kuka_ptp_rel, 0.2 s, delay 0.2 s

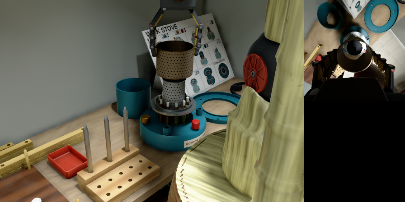R joints 34 -2 28 107 1 47 15, 419 -258 278, 1 0 -100, -77 -64 -1, 104. Torso joints 270. Camera -80 435 564, 57 -68 -46, -77 -64 -1

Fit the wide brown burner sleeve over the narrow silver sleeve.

PTP_REL {A1 -0.04, A2 1.84, A3 1.94, A4 0.06, A5 0.11, A6 -3.84, A7 -0.09}
GRIP(91.4)
